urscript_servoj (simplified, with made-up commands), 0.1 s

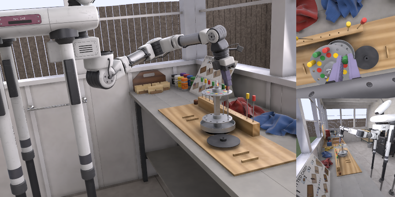R joints -31 103 81 96 88 92 -66, 777 -164 1090, 23 -1 -97, -1 -100 0, 13. Torso joints 685. Base. Camera 111 -1238 1376, 25 93 -26, 96 -28 -8
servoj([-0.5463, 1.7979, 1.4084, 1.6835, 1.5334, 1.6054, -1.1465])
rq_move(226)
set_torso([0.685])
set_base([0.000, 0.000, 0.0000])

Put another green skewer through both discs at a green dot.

servoj([-0.5471, 1.7940, 1.4123, 1.6861, 1.5366, 1.6018, -1.1472])
rq_move(237)
set_base([0.000, 0.000, -0.0001])
